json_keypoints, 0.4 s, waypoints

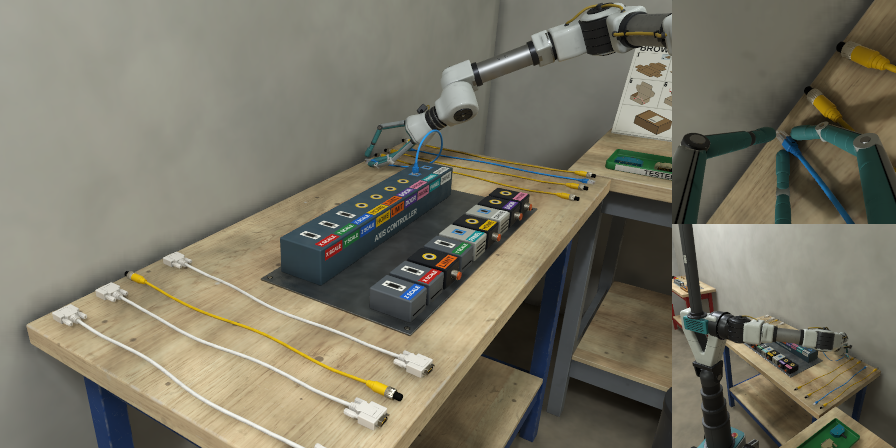R 696 -622 15, 75 -24 -61, -58 18 -79, 20, tips 0 -17 200, 15 7 199, -14 7 199. Base. Camera 534 947 532, 15 -90 -41, -99 -17 0
{"arm": {"points": [605.4, -593.8, 88.0, 707.5, -626.1, 30.4, 684.1, -618.7, -1.3], "thumb": [0.0, -17.0, 200.0], "index": [15.1, 6.6, 199.0], "middle": [-14.2, 6.8, 198.8]}, "base": [0.0, 0.0, 0.000]}

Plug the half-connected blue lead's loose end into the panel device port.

{"arm": {"points": [605.6, -594.0, 85.8, 703.1, -624.9, 21.9, 688.5, -620.3, 2.2], "index": [4.2, 3.7, 200.7], "middle": [-4.5, 2.8, 200.5]}, "base": [-0.1, 0.1, 0.000]}
